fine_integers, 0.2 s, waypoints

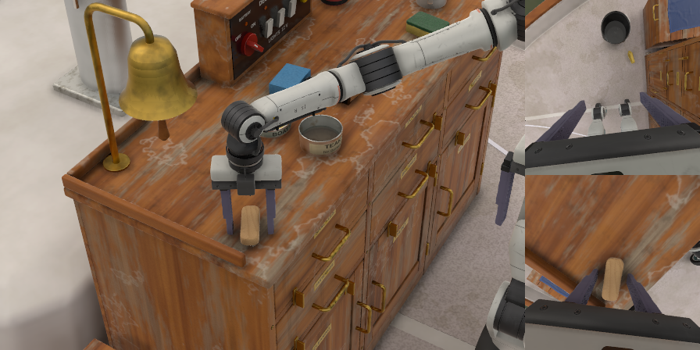R 529 -580 20, 0 0 -100, -52 85 0, 68. L 437 -56 193, 0 0 -100, 0 -100 0, 128. Camera 1519 145 1226, -62 -43 -66, -54 84 -4
52945,-57972,1976,8505,-30240,-10,6784,43711,-5646,19267,31410,26,6,12800

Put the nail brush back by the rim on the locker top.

52944,-57972,2576,8507,-30238,-15,6784,43714,-5641,19273,31410,26,8,12800
